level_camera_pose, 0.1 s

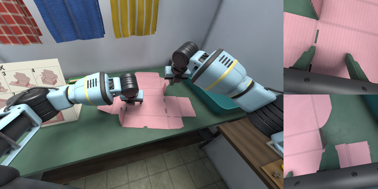R 173 333 439, 5 92 38, 100 -4 -5, 0. L -46 423 377, 2 92 40, 100 0 -5, 70. Base. Head 7 44. Camera 1221, 0 69 72, 100 0 0
R543583360505592538600496495000 L489606344502592540600500495070 B500500500 E500500

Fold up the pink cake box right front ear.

R554586352508593537600494495000 L489609344502592538600500495070
